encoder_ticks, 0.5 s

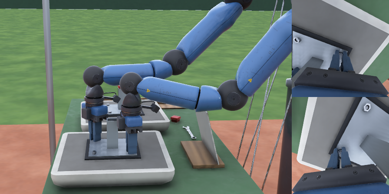R joints -8 42 49 0 -91 -19, 661 -132 90, 0 -1 -100, -46 89 0, 12. L joints -23 28 73 0 -101 24, 562 12 90, 0 0 -100, -2 100 0, 12. Torso joints 726. Base. Camera 861 1218 587, -27 -93 -25, -96 27 1
1953,2525,2606,2044,1011,1831,12,1788,2372,2873,2049,897,2321,12,726,0,0,2048

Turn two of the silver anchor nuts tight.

1953,2528,2599,2041,1015,2577,0,1789,2374,2868,2048,899,1610,0,726,0,0,2048
